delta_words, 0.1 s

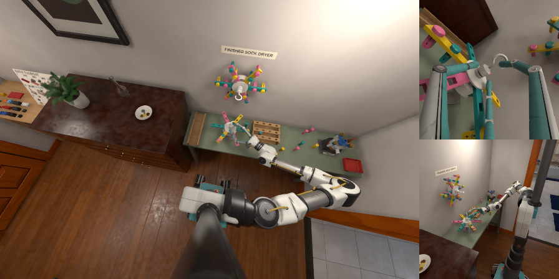R 164 889 442, -70 10 70, 60 -46 66, 53, tips 0 -33 199, 29 17 199, -28 16 199. Base. Camera 1853, 0 93 36, 100 1 0

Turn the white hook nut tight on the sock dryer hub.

R right 11 up 15 near 4 tipaway 2 ccw 3 tipright 8 open 7t500497500i503502500m497502500 B500500500
